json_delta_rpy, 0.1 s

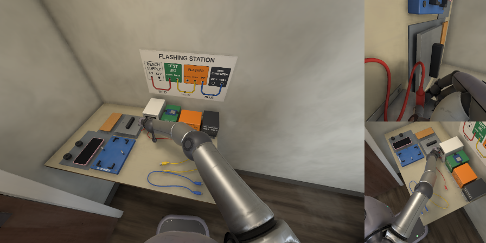R 622 247 44, 72 -9 -69, 13 99 0, 3, tips 18 27 90, 16 46 91, 5 38 53, -9 36 46. Base. Camera 124 4 623, 67 4 -74, 5 -100 0

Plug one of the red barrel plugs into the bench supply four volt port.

{"arm": {"grip": 0.00}}
